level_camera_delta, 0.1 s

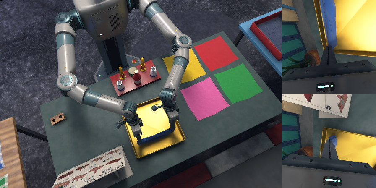R -60 1146 205, 15 90 -41, -32 44 84, 2. L 138 1145 279, 16 90 -41, -31 44 84, 2. Base. Camera 1274, -4 92 40, 100 4 0

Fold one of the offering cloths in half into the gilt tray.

R493513517498500499501 L493514517498500500501 B500500500
